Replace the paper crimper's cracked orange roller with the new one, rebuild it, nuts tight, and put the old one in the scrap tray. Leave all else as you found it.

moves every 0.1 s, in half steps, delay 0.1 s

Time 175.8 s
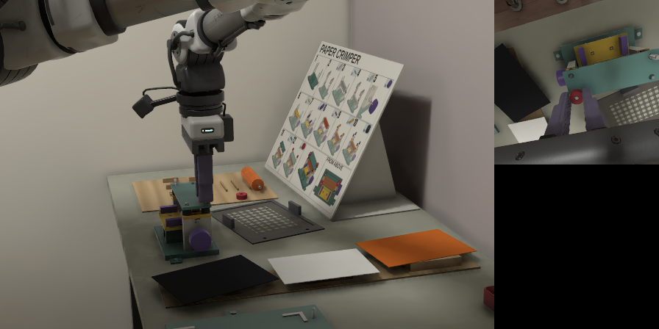C515 R481596545500600500458500591018e510505466

R500500500502378500500
R500498502502378500500
R500498502500378500500
R500496502502380500500
R500496500502388500500
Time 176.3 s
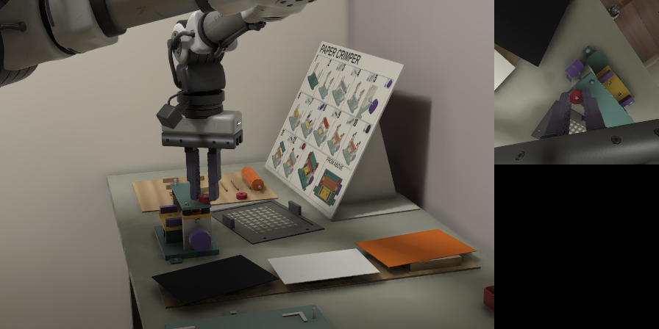C515 R481596545500600500400500506018e510506466

R500496500502426500500
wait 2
R500496502500500500500
hold
R500496500500500500510
R500498500
hold
R500500502
hold
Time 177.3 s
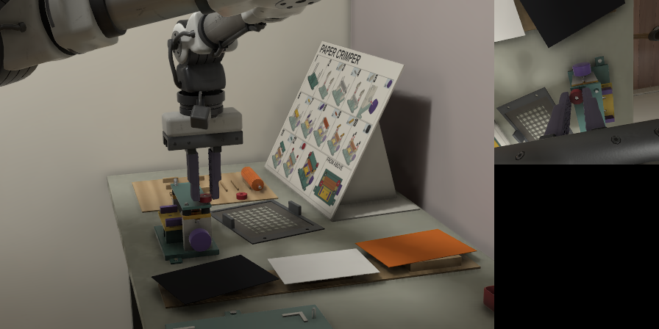C515 R481596545500600500404500473018e511506465

hold
hold
hold
R500500498
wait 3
R500500500500548500500
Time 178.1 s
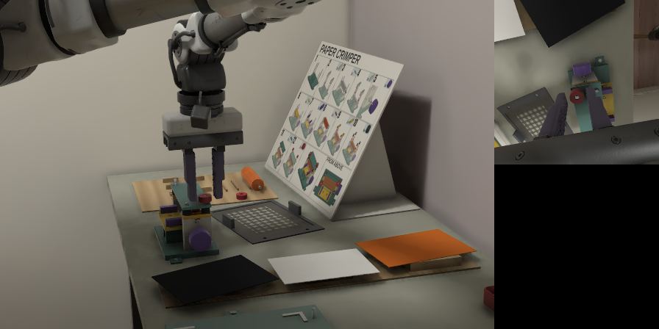C515 R481596545500600500404500473028e511506465

R500500500500596500500
R500500500500620500500
R500500500500622500500
R500500500500622500500
R500500500500622500500
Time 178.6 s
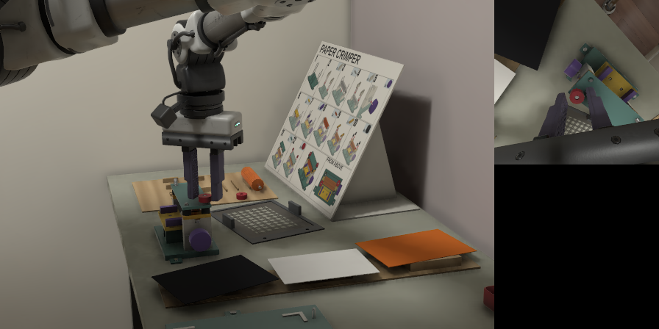C515 R481596545500600500418500557028e510505466

R500500500500622500500
R500500500500622502500
R500500500500622502500
R500500500500622502483
R500500500498620500500
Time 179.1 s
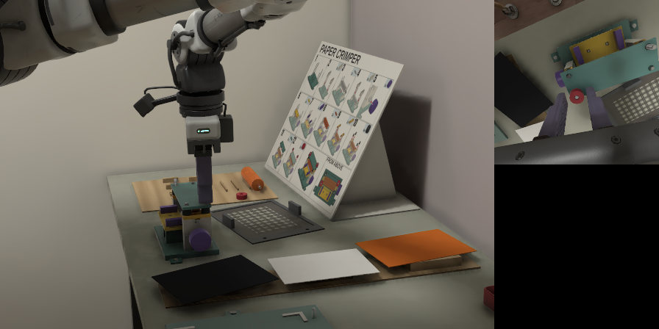C515 R481596545500600500512500599028e510504466

R500500500498614500500
R500500500500574500500
hold
R500500500500504500500
hold
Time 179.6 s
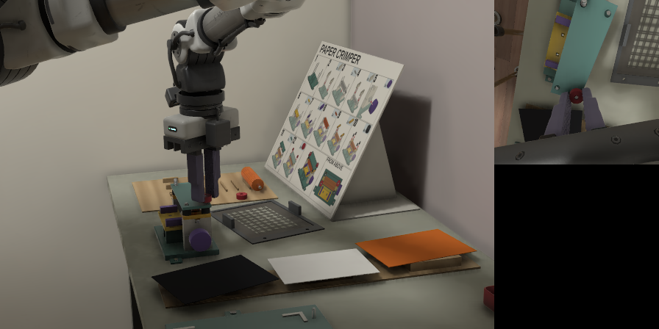C515 R481596545500600500570500571018e510504466

R500500500500500500504
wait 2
R500500500500452500500
R500500500500402500500
R500500500500380500500
R500500500500380500500
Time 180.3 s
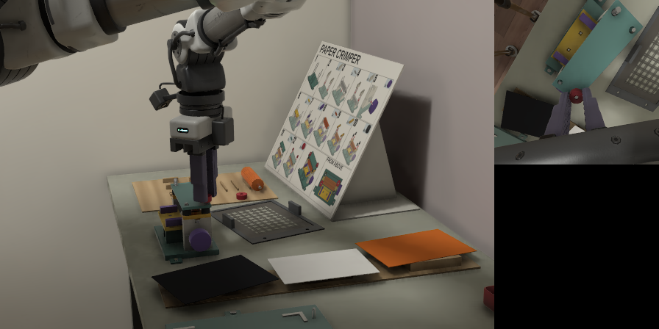C515 R481596545500600500523500597018e510504466

R500500500502380500500
R500500500502378500500
R500498500502378500500
R500498500500378500500
R500498500500378500500
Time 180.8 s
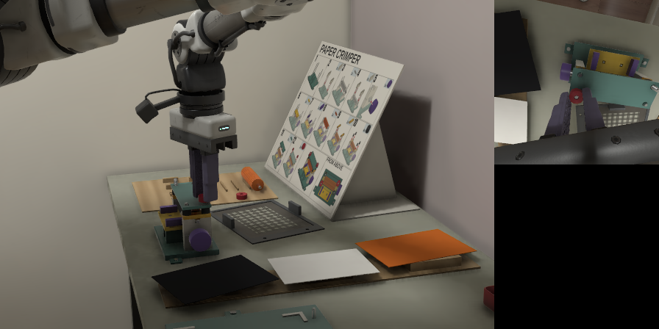C515 R481595545500600500424500565018e510505466

R500498500502378500500
R500496500502378500500
R500496498500386500500
R500496498500428498500
R500496500500472500500
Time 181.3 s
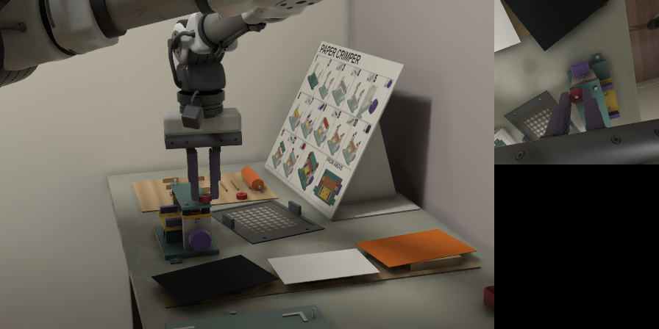C515 R481595545500600500403500476018e511506466

hold
hold
R500498500500500500510
hold
hold
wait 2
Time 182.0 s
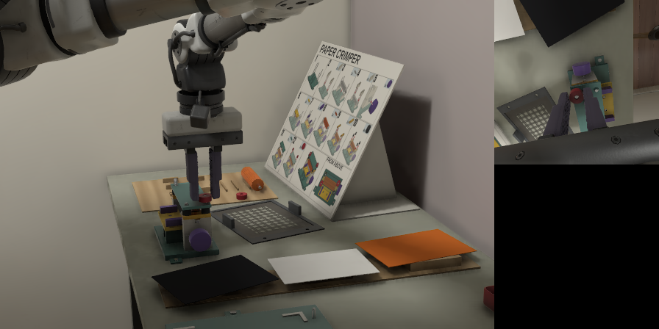C515 R481595545500600500404500473027e511506466

R500502498
hold
hold
hold
R500500500500548500500
R500500500500598500500
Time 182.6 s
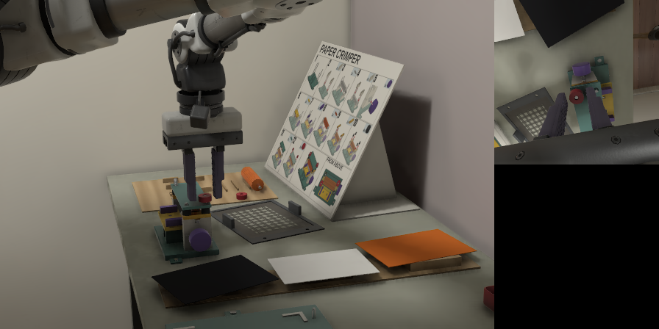C515 R481595545500600500404500474028e511506465

R500500500500620500500
R500500500500620500500
R500500500500622500500
R500500500500622500500
R500498500500622500500
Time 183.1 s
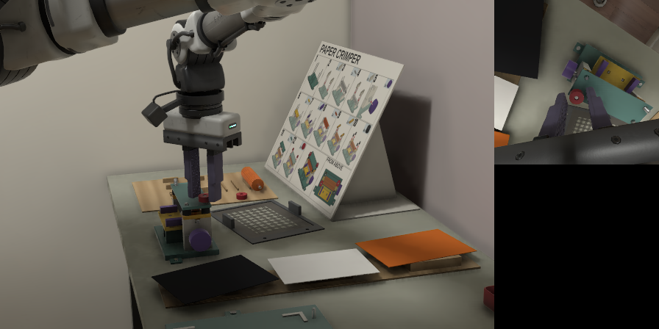C515 R481595545500600500432500573028e510505466

R500498500500622502500
R500500502500622502500
R502500501500622502483
R500500500498622500500
R500500500498614500500
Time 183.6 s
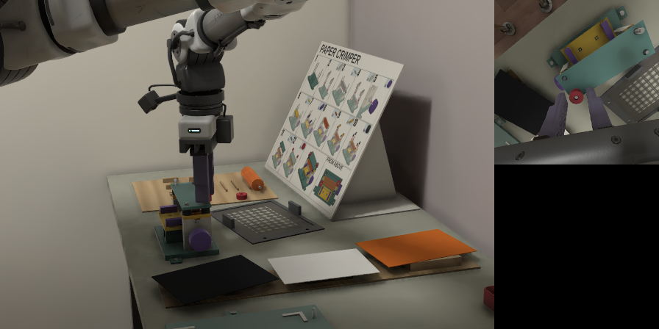C515 R481595545500600500534500594028e510504466

R500500500500572500500
R500500500500528500500
hold
hold
hold
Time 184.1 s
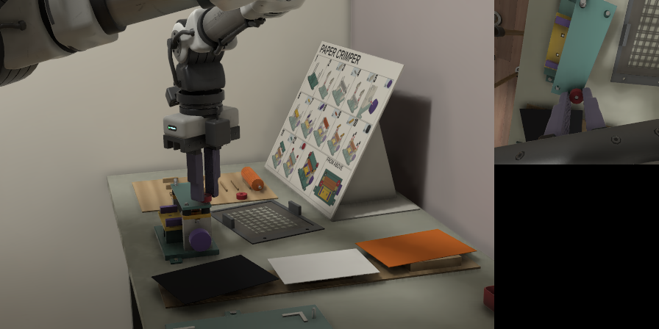C515 R481595545500600500570500571019e510504466

hold
R500500500502452500500
R500500500502404500500
R500500500502380500500
R500500500502378500500
R500500500502378500500
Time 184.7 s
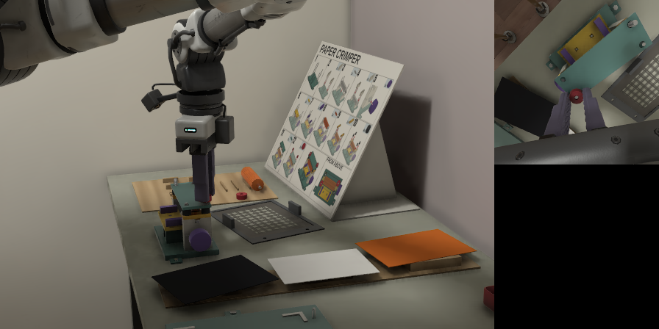C515 R481595545500600500501500600019e510505466

R500500500502378500500
R500500500500378498500
R500500500500378498500
R500500500500380500500
R500498500500380500500
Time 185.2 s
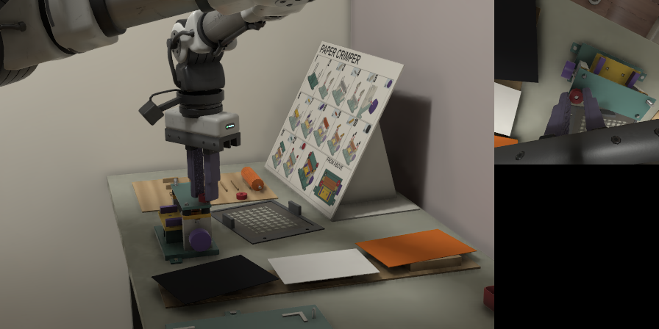C515 R481595545500600500412500548019e510505465

R500498500500378500500
R500498500500386500500
R500500500500426500500
hold
R500500500
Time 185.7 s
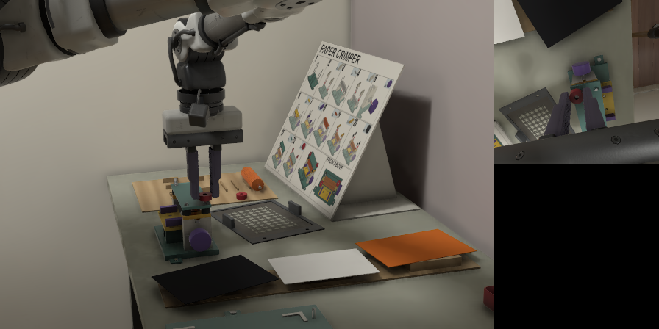C515 R481595545500600500403500474019e511506465

hold
R500496500
R500484500
R500470502500504500500
R502464514500522500500
R502468531500546500500
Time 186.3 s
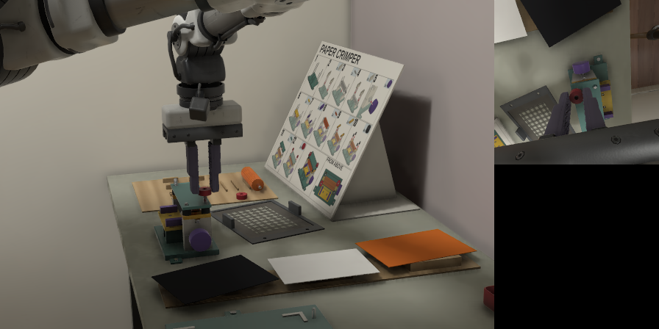C515 R481591546500600500403500476019e510503465

R503482553500574500500
R505494567500598500500
R505500575500608500500
R505500575500612500500
R505500575500612500500
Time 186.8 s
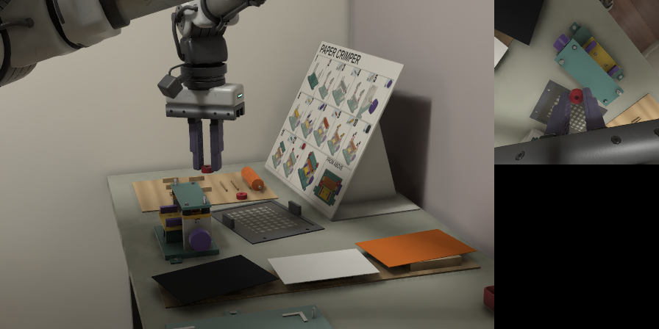C515 R482588561500600500414500551019e511501482

R505500575500612500500
R505500575500612500500
R503500576500612500500
R503500576500612500500e485490570
R505500575500612500500e482490568
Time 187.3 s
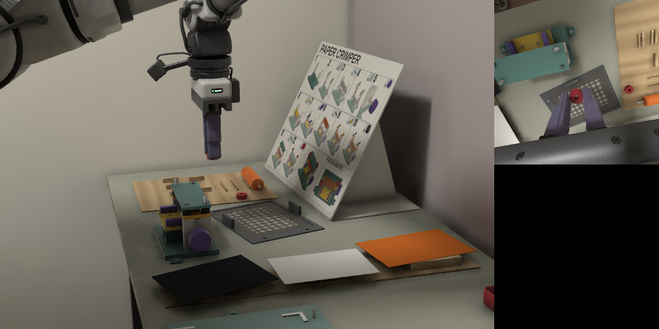C515 R483588581500600499497501600019e509500501

R505502575502612500500e480494567
R505506575500610500500
R504520573500610500500
R504538571500604500500
R504568557500584500500
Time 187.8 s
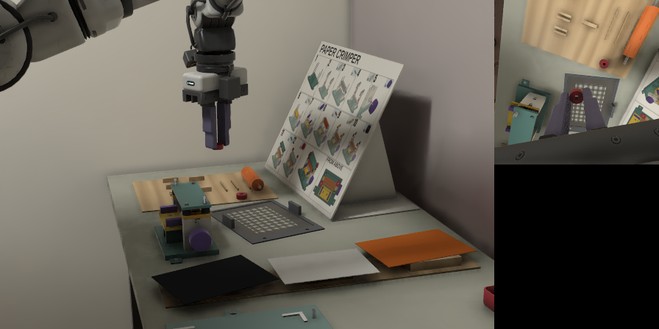C515 R485590600500600500582500557019e503502519

R504592538500560500500
R501600518502532500500
R500590506
R500564500
R500538500500500500500
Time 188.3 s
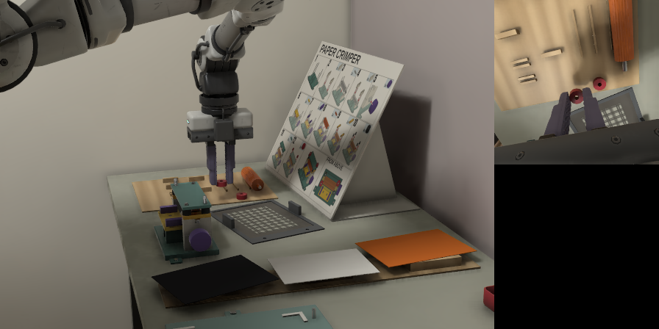C515 R485612607500600500597500523019e502515528

R500518500
hold
hold
R500502498500500500513
hold
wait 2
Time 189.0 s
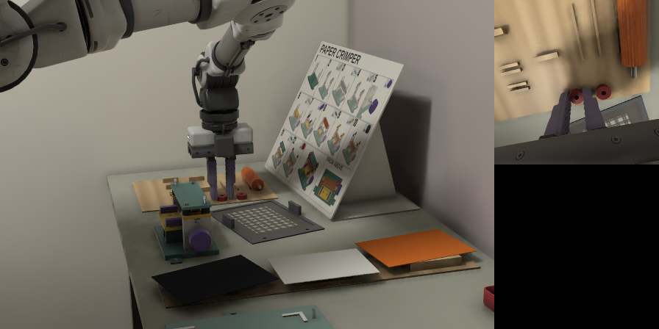C515 R485615607500600500597500523019e502516528

hold
hold
R500490500
R500474500
R500452500
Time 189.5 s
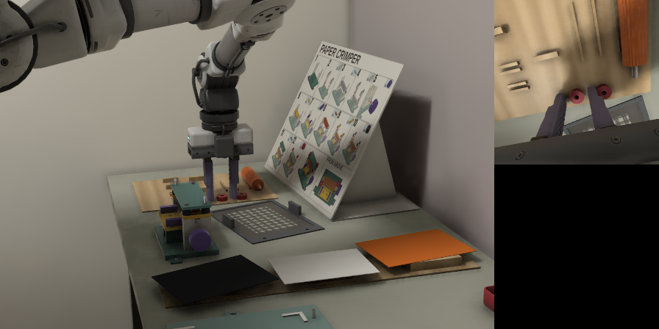C515 R485615607500600500597500523032e502515528

R500430500
R500418492
R497416480
R492428459500500500524e504440458
R485448434e510446442
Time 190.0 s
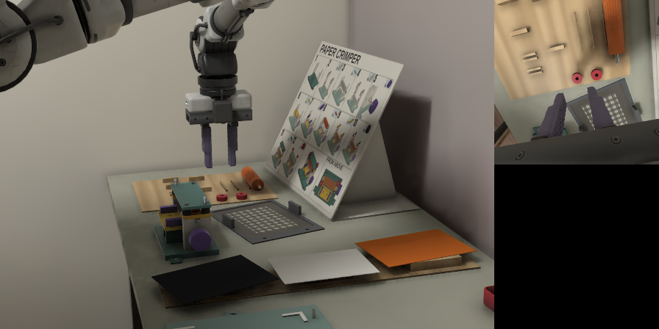C515 R485596604500600501597500523032e503502521

R481470408e525474419
R478488388498500500500e537510404
R476498380e534510397
R475502376e525508395
R476500382e519512396
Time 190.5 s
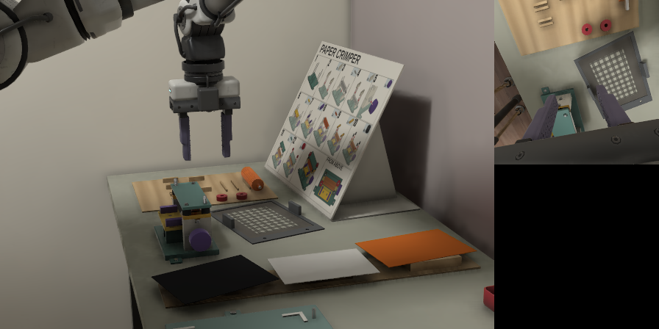C515 R479590578500600500597500523056e510499496

R478502396500500500500e510508409
R485512423e503502437
R490526453e502508468
R497536478
R498538492
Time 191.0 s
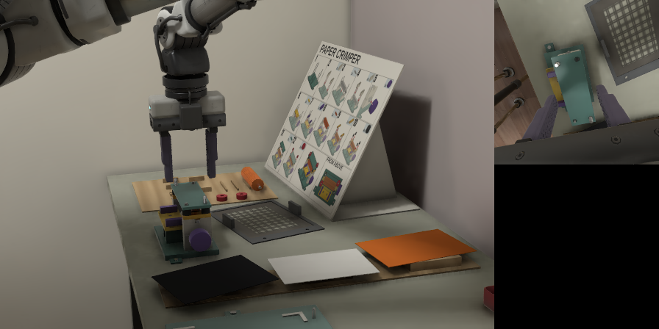C515 R474594558500600501597500523056e511502482

R500528498
R500516500
R500508500
hold
hold
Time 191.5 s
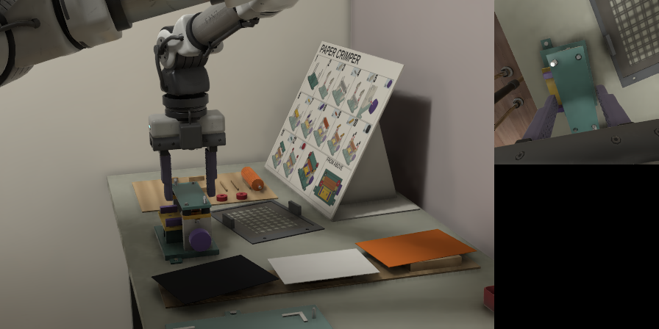C515 R474599557500600500597500523056e512504483

hold
R500498500500500500483
hold
hold
hold
hold
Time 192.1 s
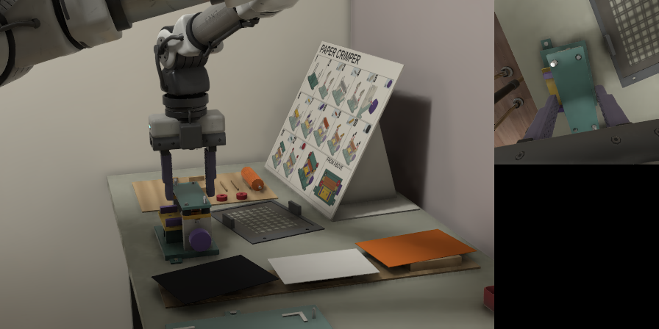C515 R474599557500600500597500523043e512504483

hold
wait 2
R500482500
R500464500
R500452506
R499454521
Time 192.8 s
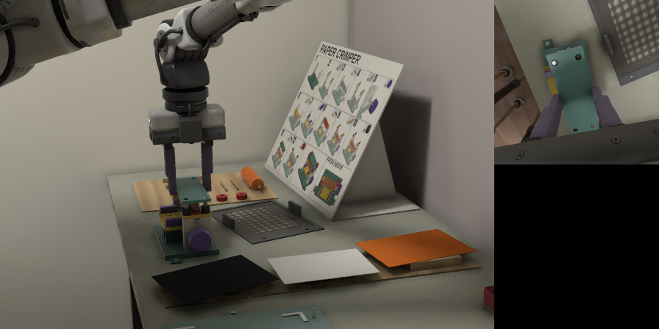C515 R474594557500600500597500523043e511501482

R499470552
R498488583
R497498610
R497500627
R497500635500500500500
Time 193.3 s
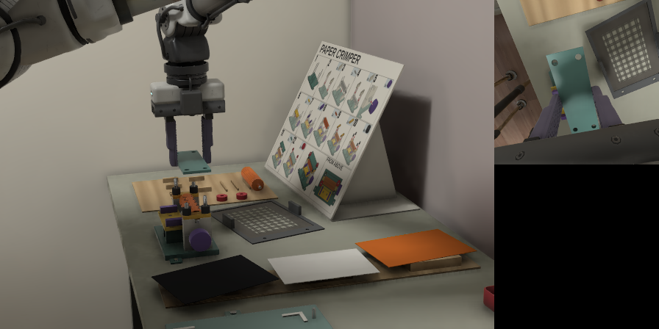C515 R474589577500600500597500523043e510503502

R498500637
R498500637
R498502637
R498512630
R497526618
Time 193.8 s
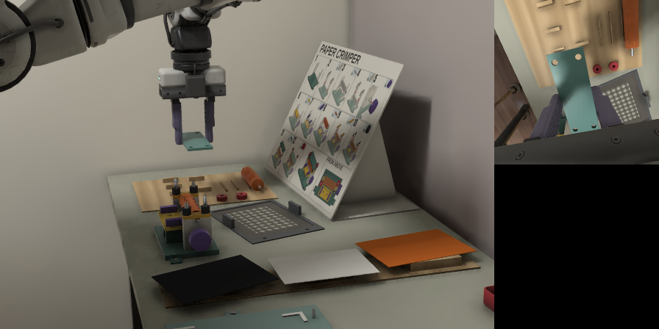C515 R474589609500600499597500523043e502509526

R499552593502500500500
R500578564
R503596534
R502596516
R503574503
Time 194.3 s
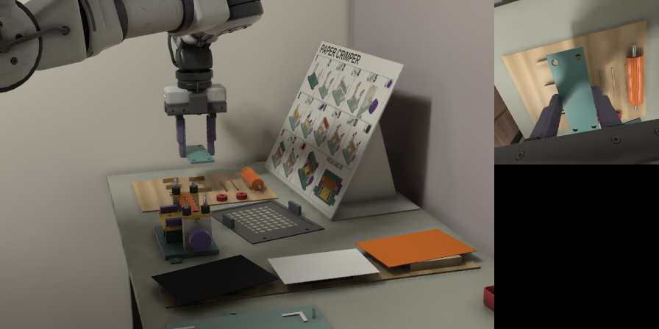C515 R473604630500600499597500523043e491523544

R502546500
R501520498
hold
hold
R500502500500500500513
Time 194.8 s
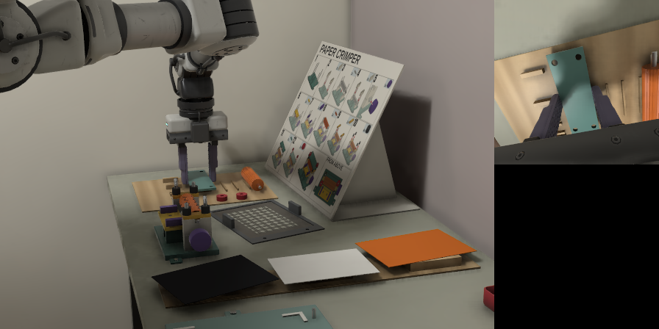C515 R473614630500600500597500523043e490529546

hold
hold
hold
R493498498
R493482498
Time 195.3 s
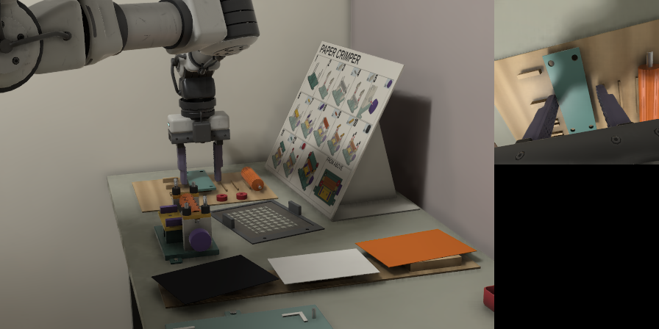C515 R474614631501600500597499523055e490528546

R493460498
R493426498
R500412492
R500414475
R496426452500500500462
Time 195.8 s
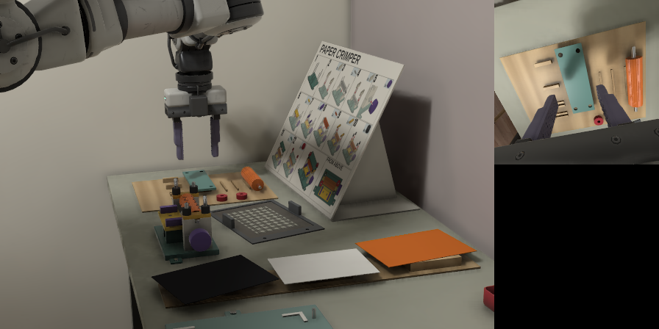C515 R473598628501600500597499523056e493519542

R493450417
R490472389
R490490371
R488498365
R487502361
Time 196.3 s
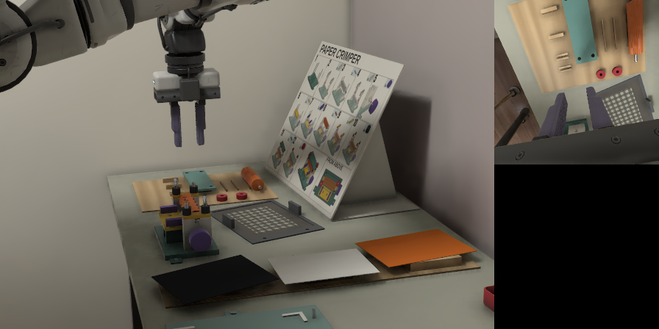C515 R471590600501600501597499523018e505508520

R488502363
R489502375
R492504395
R494520429
R496538460
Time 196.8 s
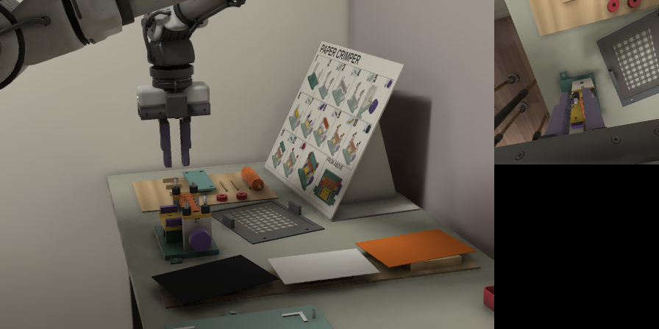C515 R468592571500600501597500523018e510502497

R498546484
R499540496
R500526500
R500512500
R500504500
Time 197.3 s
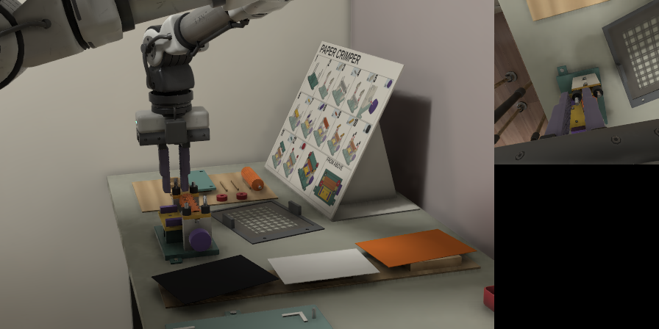C515 R468600569500600500597500523018e511507498

hold
hold
hold
R500500500500500500491
hold
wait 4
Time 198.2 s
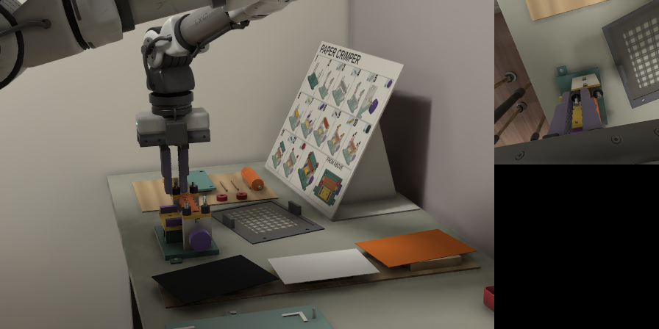C515 R468600569500600500597500523013e511507498

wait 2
R500484500
R500464500
R500448502
R498444507
R487456524
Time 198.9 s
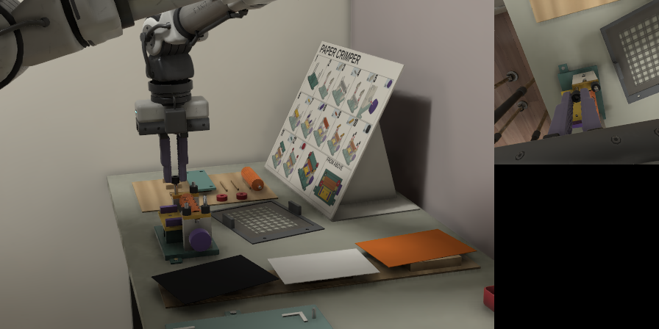C515 R468592569500600500597500523013e510502496

R474474546
R459490574
R448502596
R447518600
R452538588
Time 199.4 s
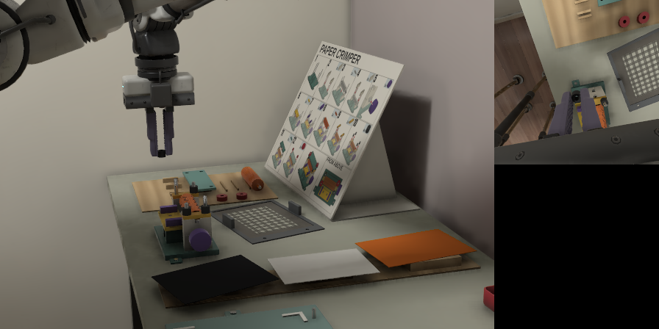C515 R459588587500600500597500523013e505504517

R465566567
R478590543
R489600521
R496596507
R500570502
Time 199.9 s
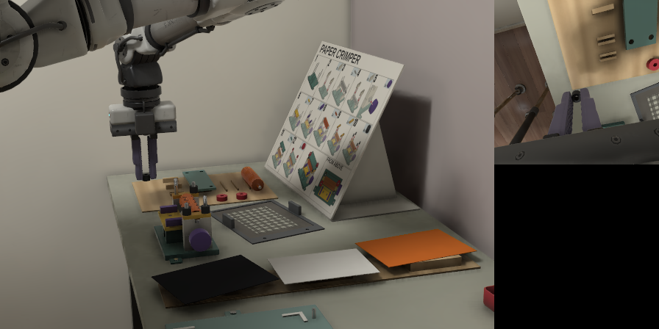C515 R452608599500600500597500523013e500517531

R502542500500500500500
R502516500
hold
hold
R500500500500500500510
hold
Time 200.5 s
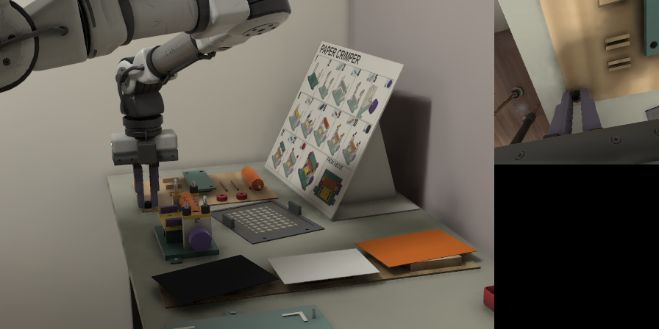C515 R452616599500600500597500523013e500520532

hold
hold
R500492500
R500476500
R500452500
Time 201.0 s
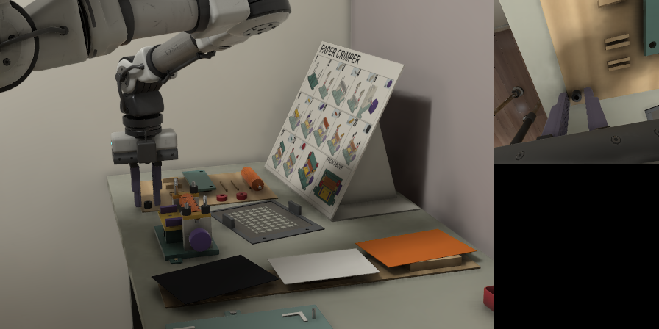C515 R452614599500600500597500523023e500519532

R500430500
R504418493
R514416482
R529428466500500500496
R544448446
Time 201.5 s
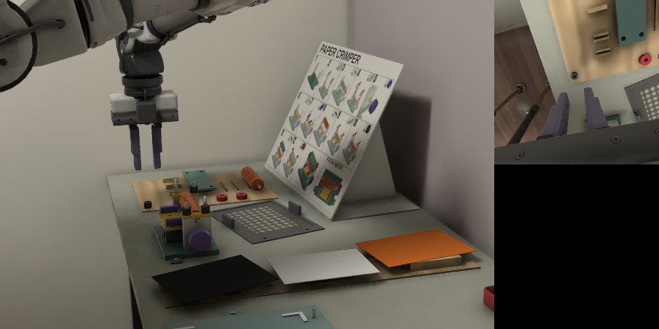C515 R454596597500600500597500523023e502510527

R559472425
R572488411
R572498411
R561504425e517484411
R544516446
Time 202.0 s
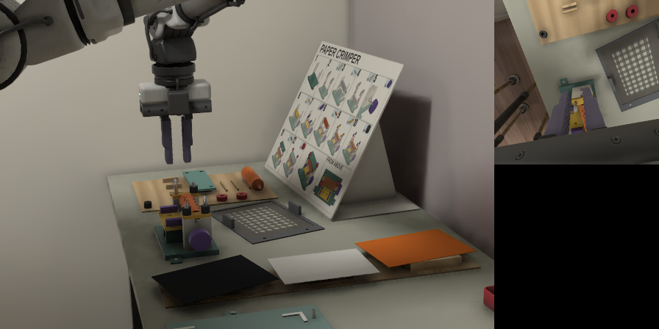C515 R471591575500600500597500523019e510502499

R525534469
R511542487
R503540497
R500528500
R500518500
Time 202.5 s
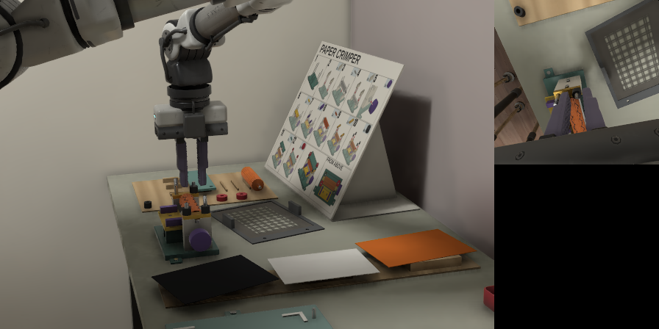C515 R475599571500600500597500523019e511505495

hold
hold
hold
R500500500500500500491
hold
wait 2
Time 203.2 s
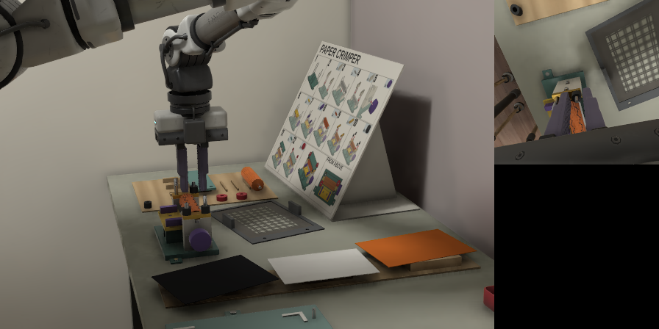C515 R475600571500600500597500523013e512506496

hold
hold
R500500500500500500497
R500500500500500500497
R500500500500500500497
R500500500500500500506
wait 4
R500484500
R500464500
R499448502
R498444507
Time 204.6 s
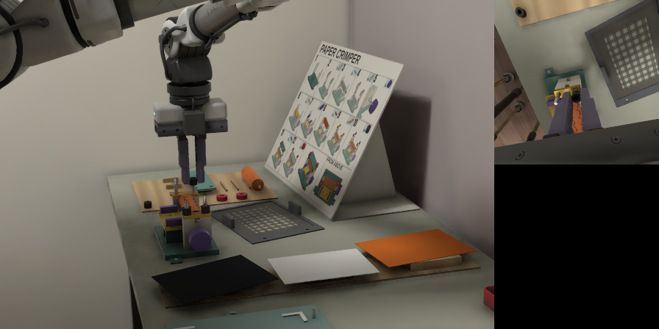C515 R475594571500600500597500523013e511503495

R489456523
R476474545
R461492576
R451502599
R449518602
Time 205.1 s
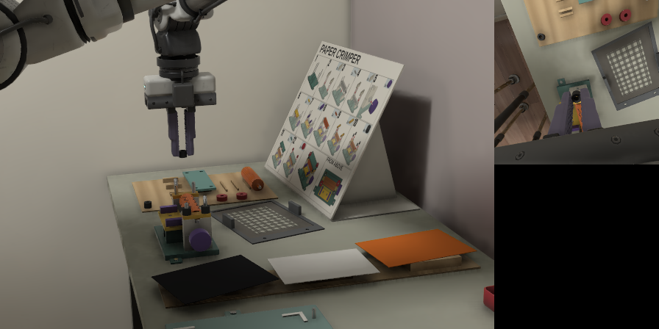C515 R469588583500600500597500523013e509501503

R454538588
R467568564
R478590545
R491600523
R498594507
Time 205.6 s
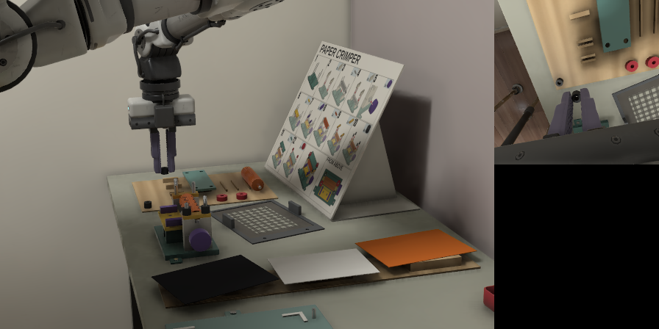C515 R460606601500600499597500523013e502515528

R500568500
R500540498
R500518500
hold
hold
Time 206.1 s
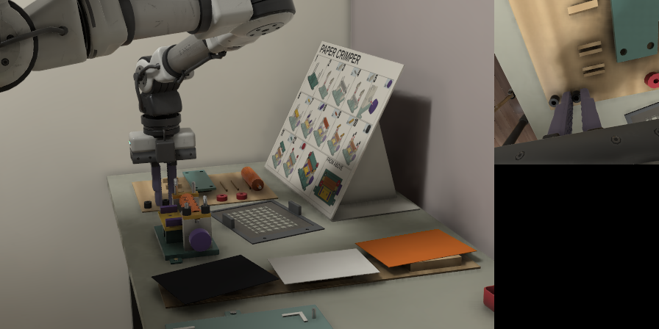C515 R460616601500600500597500523013e502520530

hold
R500502500500500500510
hold
hold
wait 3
R500488500
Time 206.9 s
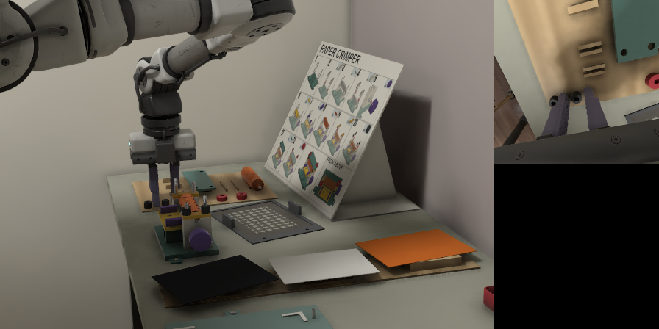C515 R460616601500600500597500523023e502520530

R502470500
R502444500
R501422498
R503412487
R507414469
